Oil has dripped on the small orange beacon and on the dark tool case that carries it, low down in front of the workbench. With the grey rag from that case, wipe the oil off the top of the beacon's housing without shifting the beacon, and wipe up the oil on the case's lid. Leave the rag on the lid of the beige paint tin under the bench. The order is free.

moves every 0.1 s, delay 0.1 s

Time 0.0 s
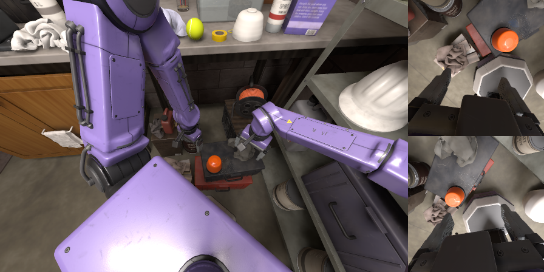C558 R546633314500600500578500437094e597554252 L484646329500600500578500437094e471510312

hold
R501501502 L502502502501501499500
R502503504501500499500 L505506505502503497500
R504507509503500498500 L510513508505507494500
R505511514504500496500 L514519511507510491500
R507514518506500495500 L517525511510513489500
R509517521506500495500 L518529510511515487500
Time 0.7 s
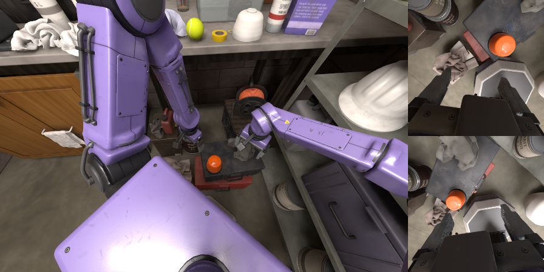C558 R547635317503600503578500437094e596555253 L487650332506600505573499431094e472512315

R510518522507500495500 L518531508512516486500
R510518523507500495500 L517532505512517485500
R510518523508500494500 L515530501512516484500
R510518523508500494500 L512527497512516483500
R509518524508500494500 L510522494512514482500
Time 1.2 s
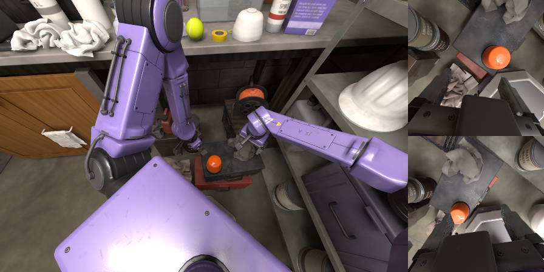C558 R551642326510599512578500437094e593558256 L493662334527595516556498417094e476524327

R510518524507500494500 L508516491511513481500
R510518524507500494500 L507510488511512480500
R510518524507500494500 L506504485510511479500
R509518523508500494500 L506498483509510478500
R510518523508500494500 L506493481509510478500
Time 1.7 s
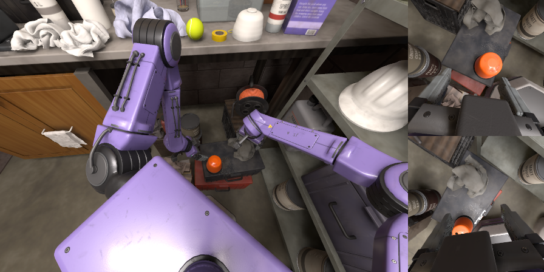C558 R555649335517596521577500437094e589562259 L497667330553582522540499408094e472540339

R509518522507500494500 L506488480509509478500
R509516522507500495500 L506485480508509479500
R507514519506500495500 L506485482507508482500
R507511515505500496500 L505486485506506485500
R504508510 L504490489504504490500
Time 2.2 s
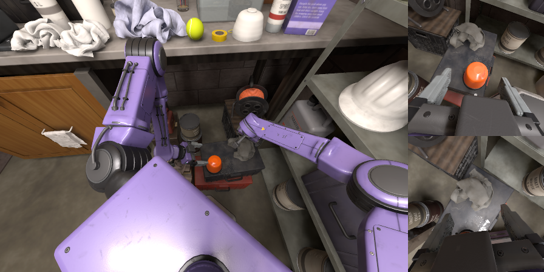C558 R558656344525592530577500437094e583568263 L499662323577560522528500404094e458553347

hold
L501497497
R501500501501500500500
hold
hold
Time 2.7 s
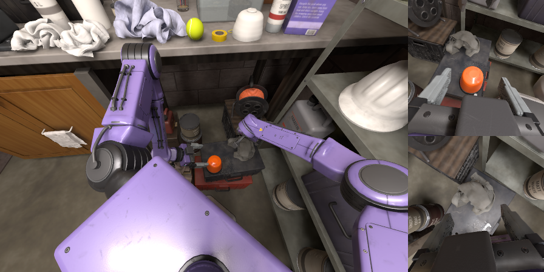C558 R559657345526592531577500437094e583569263 L500661321580556522526500403094e455555347

hold
R500502500 L500502500
R500507500e500508500 L500507500e502507500
R500515499e500516500 L500515500e502515500
R500524499e500524500 L501524500e501524500
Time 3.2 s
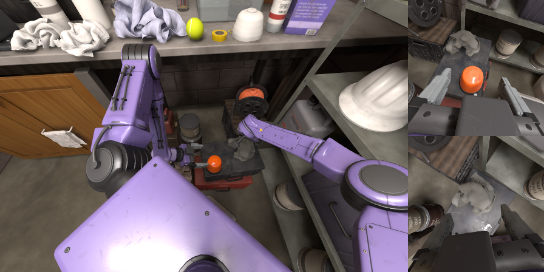C558 R559658346526591532577500437094e583569263 L500662321580556522526500403094e455555347

R500532500e499530500 L501532500e500532501
R500535500e499533501 L500535500e499536501
R499534500e499533501 L500534500e500534501
R500531500e500531500 L500531500e500532500
R500529500e500530500 L500529500e500529500
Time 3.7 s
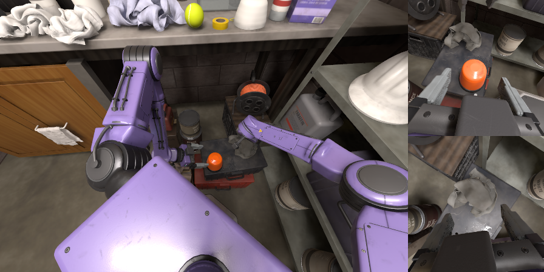C559 R556658344525591532578500437094e580569262 L497662319580556522526500404094e453555345

R500528500e500529500 L500528500e500528500
R500528500e500528500 L500527500e500528500
R500525500e500525500 L500525500e500525500
R500525500e500525500 L500525500e500525500
R500525500e500525500 L500525500e500525500
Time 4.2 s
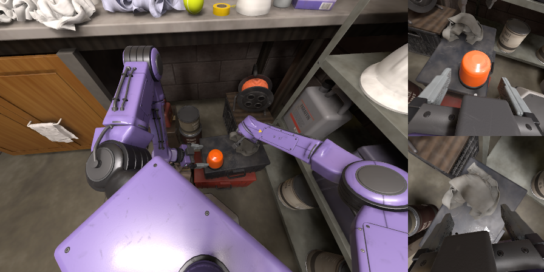C558 R558658346526591531577500436094e581569264 L499662322580556521525500403094e455555349

R500524500e500525500 L500524500e501525499
R500521500e501523499 L500521500e501521499
R500515500e501518499 L500515499e501515498
hold
hold
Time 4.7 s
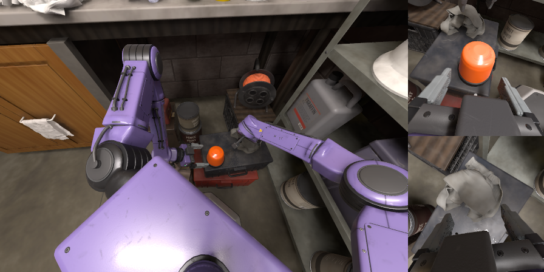C558 R560660345526591531577500436094e583572262 L501664320580556521526500403094e457558347

L500501500
hold
hold
R502506501 L503502501501500497500
R503513503501500499500 L506503501502501494500
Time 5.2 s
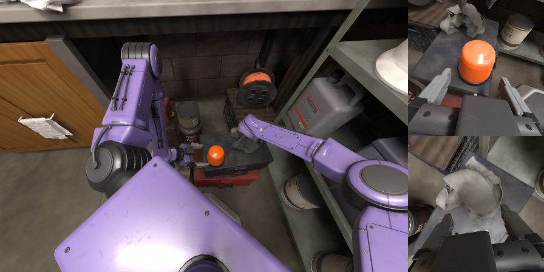C558 R559656347526591531577500437094e583568265 L500659323580556522526500403094e456554349

R506524506 L511505503503501489500
R508532509501499499500 L514506504504501485500
R511538512502499498500 L517506505504500482500
R511540512 L518507506505500480500
R510537511 L518506506505500481500
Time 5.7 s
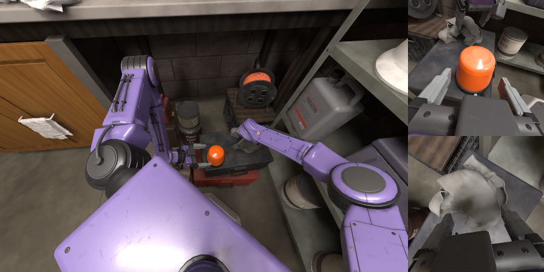C558 R562666350527591533578500437094e581575266 L505661324588541523525500403094e451563350

R509532510501500499500 L518506506504500484500
R506524508 L518504505503500488500
R505516505 L519503505502500492500
R503509503 L518502505
L517502504
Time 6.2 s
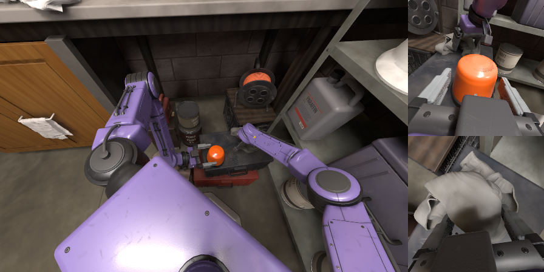C558 R565676354528590534578500437094e575585267 L512663326594523524525500403094e447576350

L514501503
L511501502
R500500500 L507501502
hold
hold
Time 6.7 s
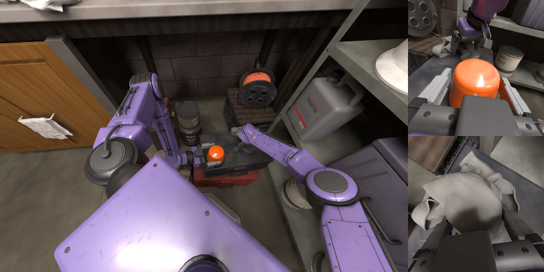C558 R565677354528590534578500437094e575586267 L517664327594522525525500403094e450577350

hold
R500500500500500500490
R500500500500500500490
R500500500500500500490
R500500500500500500490
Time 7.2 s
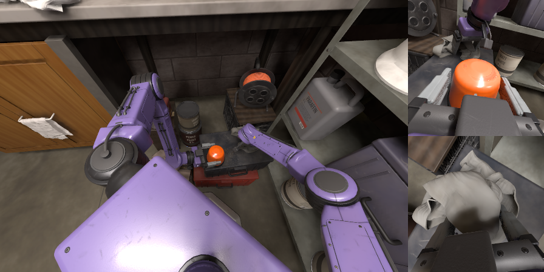C558 R565677354528590534578500437083e575586267 L517664328594522525525500403094e451577350

R500500500500500500490
R500500500500500500490
R500500500500500500490
R500500500500500500490
R500500500500500500490
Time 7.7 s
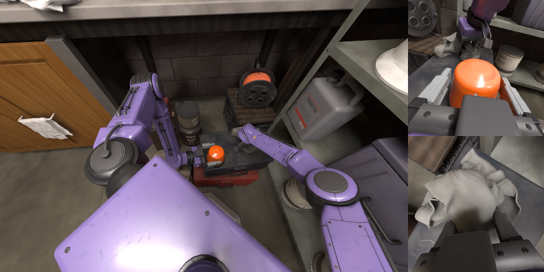C558 R565677354528590534578500437054e575586267 L517664328594522525525500403094e451577350

R500500500500500500490
R500500500500500500490
R500500500500500500490
R500500500500500500490
R500500500500500500490
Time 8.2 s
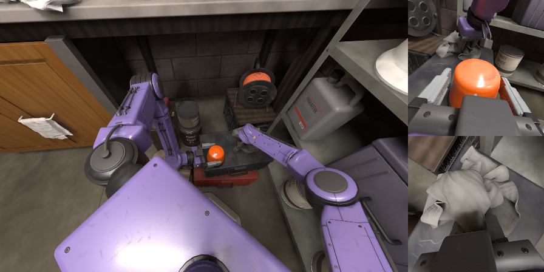C558 R565677354528590534578500437034e575586267 L517664328594522525525500403094e451577350

R500500500500500500490
R500500500500500500490
R500500500500500500490
R500500499500500500490
R501500499500500500490
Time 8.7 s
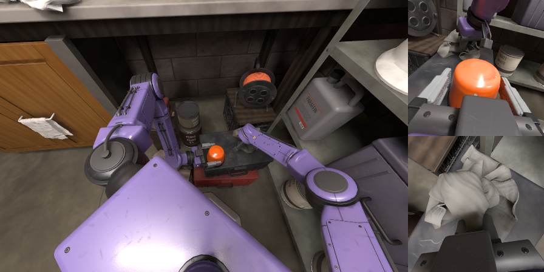C558 R565677354528590534578500437020e575586267 L517664328594522525525500403094e451577350

R501501499500500500490
R501501500500500500490
R500501500500500500491
hold
hold
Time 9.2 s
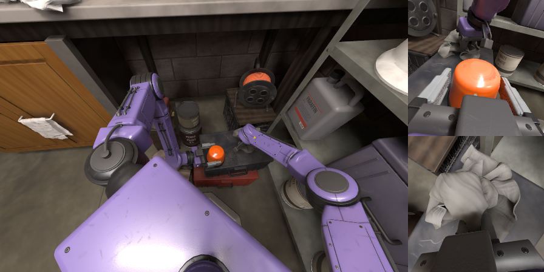C558 R565677354528590534578500437019e575586267 L517664328594522525525500403094e451577350

hold
hold
R499490499
R497478499
R495459498
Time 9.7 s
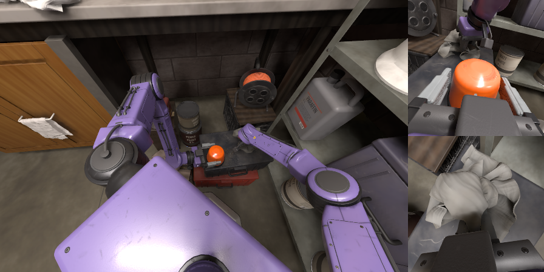C558 R565676354528590534578500437018e575585267 L517664328594522525525500403094e451577350

R493445497
R489436494499502501500
R485433491498504503500
R476436487497507507500
R468441482496511510500
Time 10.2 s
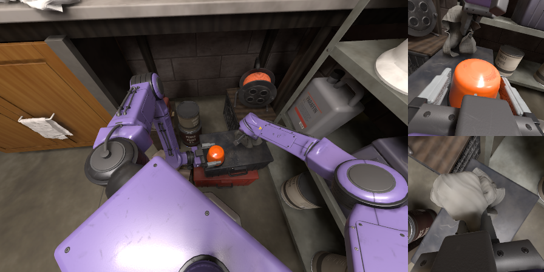C558 R560652351526591533576502435018e581567266 L517664327594522525525500403094e451577350

R460447478494514514500
R455451475493517516500
R452453474493518517500
R450455474493519518500
R450459474493519517500
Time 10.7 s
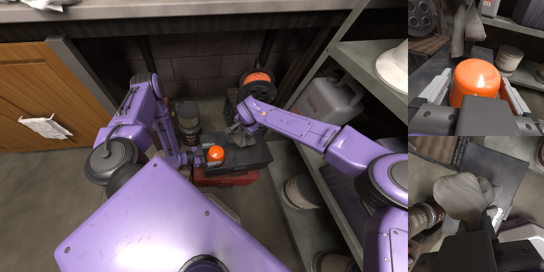C558 R546635344515596523562509422017e582558264 L517664327594522525525500403094e451577350

R450465473492520516500 L500499500500500500460
R450478473491521513500 L500500500500500500460
R451491473490522509500 L500500500500500500460
R453507473489521506500 L500500500500500500490
R458519475490520504500 L500500500500500500490
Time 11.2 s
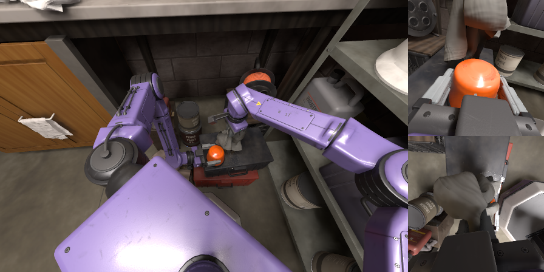C558 R525625332502600508535507407017e578555266 L517664328594522524525500403086e451577350

R468530480492516502500 L500500500500500500490
R478537486494512501500
R489543493496508501500
R496546498
R498543503
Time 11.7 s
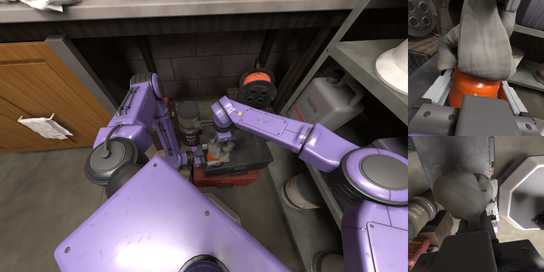C558 R516639327500600500520500402017e573563269 L517664327594522524525500403086e451577350

R496536505
R491527504
R488519500
R490512493
R495507487
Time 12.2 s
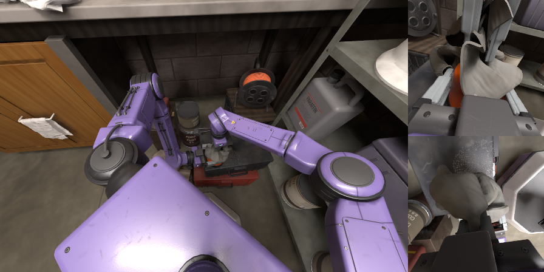C558 R514650328500600500519500402017e570569270 L517664327594522524525500403086e451577350

R503504484
R511502486500500500500
R517501494
R519501503
R515501512
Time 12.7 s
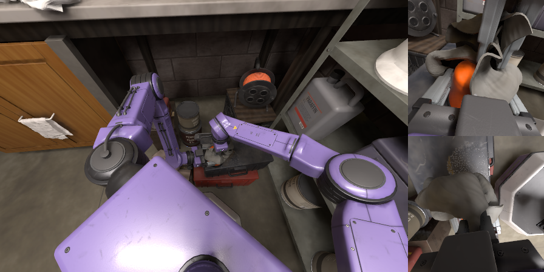C558 R516651324500600500520500402017e573569269 L517664328594522524525500403086e451577350

R509500517
R503500518
R499500515
hold
R498500505
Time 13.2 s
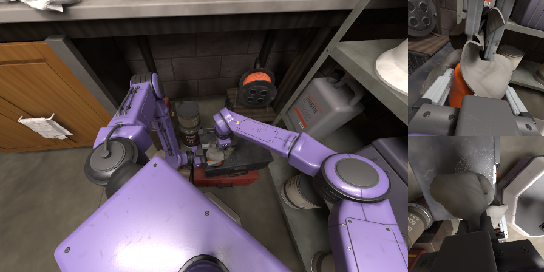C558 R519651330500600500520500402017e572570270 L517664328594522524525500403086e451577350

hold
R500500501
hold
hold
hold
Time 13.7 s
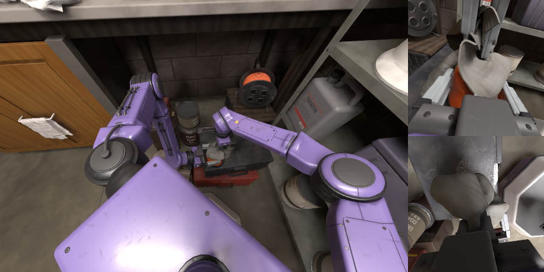C558 R518651330500600500520500402017e571570270 L517664328594522524525500403086e451577350

R498501501
R493503504
R486504504
R479504502
R476503496
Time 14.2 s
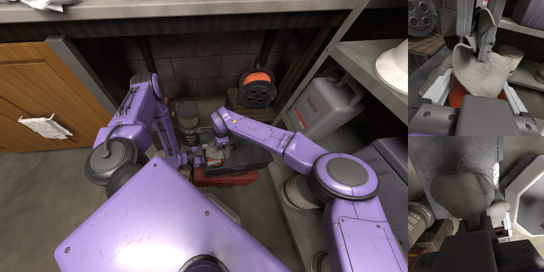C558 R516651331500600500520500402017e569571271 L517664328594522524525500403086e451577350

R478502486
R486501478
R496501472
R509501474
R519502480
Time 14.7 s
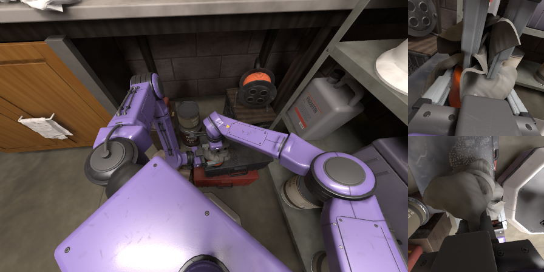C558 R510652325500600501520501402017e568571271 L517664328594522524525500403086e451577350

R526502490
R528502501
R525501512
R517501522
R506502527
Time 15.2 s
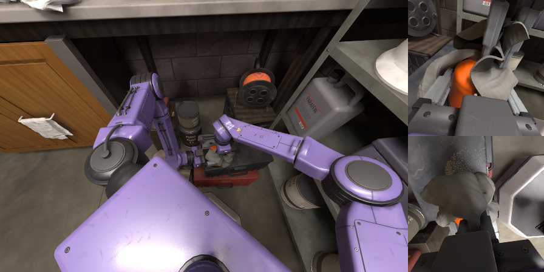C558 R519652324500600500520500402017e576570268 L517664328594522524525500403086e451577350

R493502527
R483502522
R475501513
R473501501
R475502489
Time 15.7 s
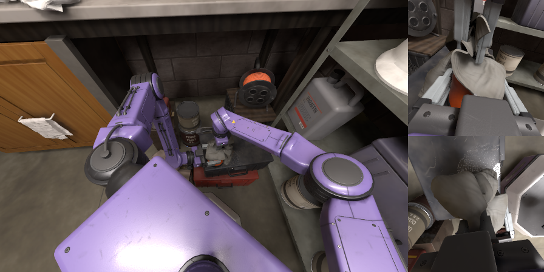C558 R516653332501600500520500402017e568572271 L517664328594522524525500403086e451577350

R483502483
R496502482
R507502486
R514502492
R514502497
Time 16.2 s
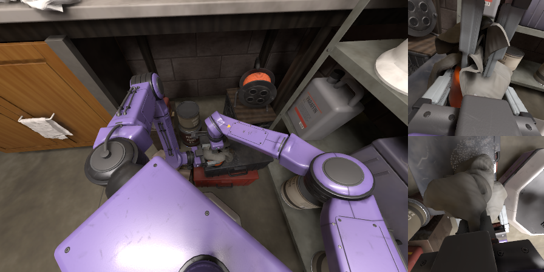C558 R512653327500600501520501402017e568572271 L517664328594522524525500403086e451577350

R511501499
R506501500
hold
hold
hold
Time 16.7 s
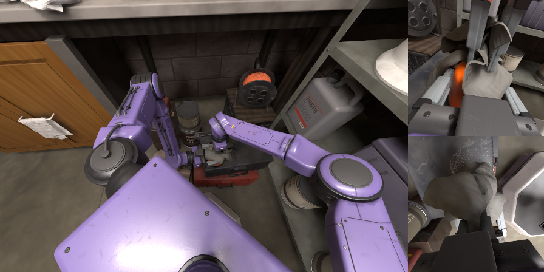C558 R515653327500600500520500402017e571571270 L517664328594522524525500403086e451577350

hold
hold
hold
hold
hold
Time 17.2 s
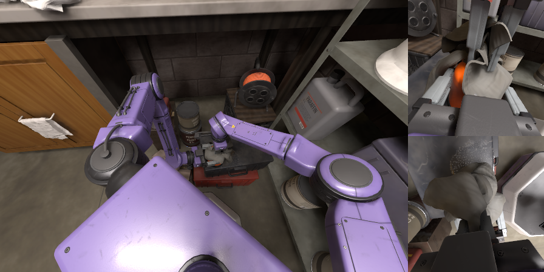C558 R515653327500600500520500402017e571571270 L517664328594522524525500403086e451577350

hold
hold
hold
hold
hold
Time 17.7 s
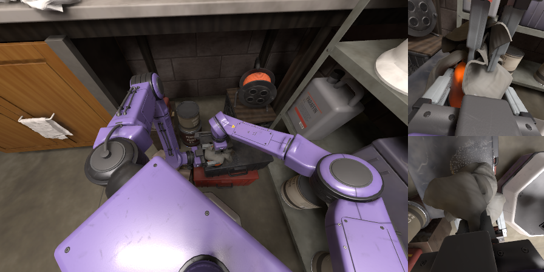C558 R515653327500600500520500402017e571571270 L517664328594522524525500403086e451577350

R504502502
R509502505
R510503510
R508503515
R497503515
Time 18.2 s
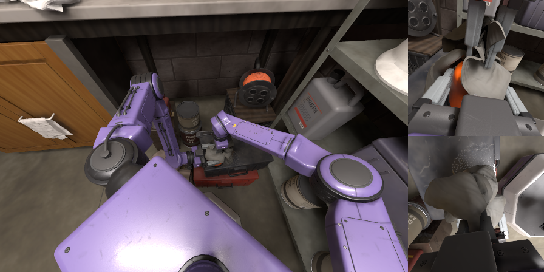C558 R517653329500600500520500402017e571571270 L517664328594522524525500403086e451577350

R486502512
R478502502
R476502490
R481502480
R490502472
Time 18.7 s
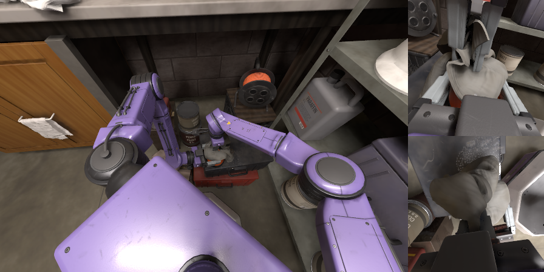C558 R512653331501600500520500402017e565573271 L517664328594522524525500403086e451577350

R503502471
R515502474
R523502484
R528502494
R527502507
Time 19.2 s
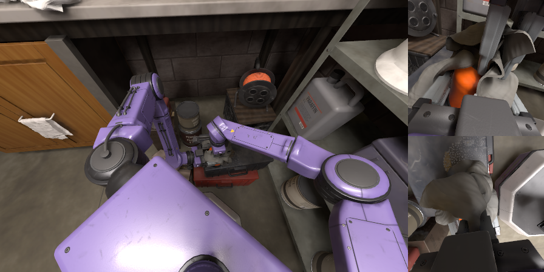C558 R514653322500600501520501402017e573571270 L517664328594522524525500403086e451577350

R522502517
R512503525
R500502528
R488502524
R478502517
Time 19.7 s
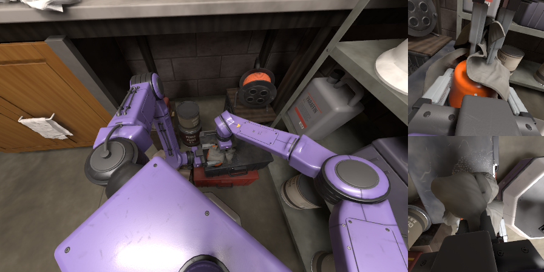C558 R520654329500600500520500402017e573571269 L517664328594522524525500403086e451577350

R473502506
R473502495
R483502487
R495502483
R506502485
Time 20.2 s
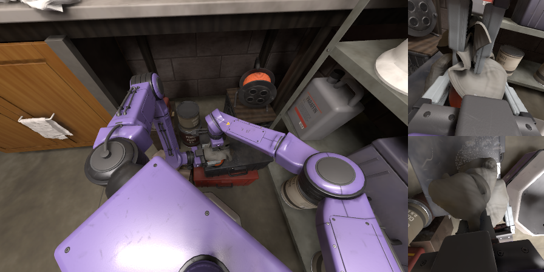C558 R512654330501600501520501402017e566572271 L517664328594522524525500403086e451577350

R512502489
R512502494
hold
hold
hold
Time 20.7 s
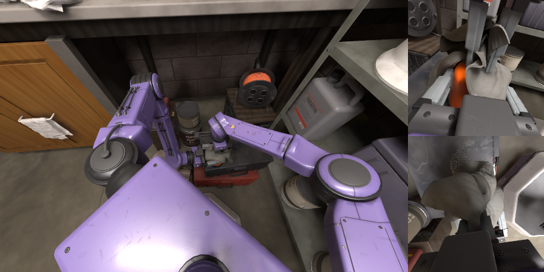C558 R515654327500600500520500402017e570572270 L517664328594522524525500403086e451577350

hold
hold
hold
hold
hold
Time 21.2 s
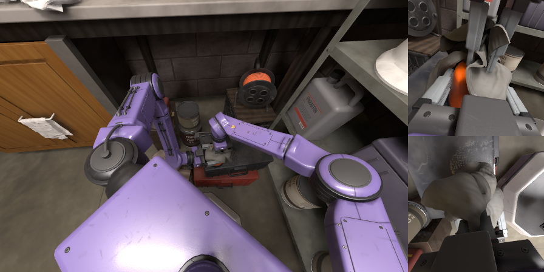C558 R515654327500600500520500402017e571571270 L517664328594522524525500403086e451577350

hold
hold
hold
hold
hold
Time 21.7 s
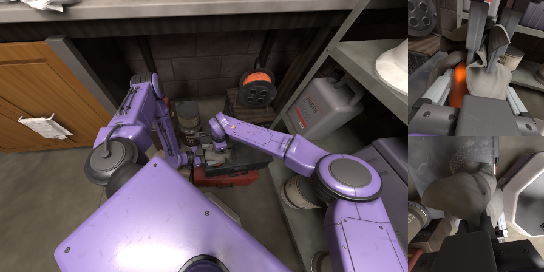C558 R515654327500600500520500402017e571571270 L517664328594522524525500403086e451577350

hold
hold
hold
hold
hold
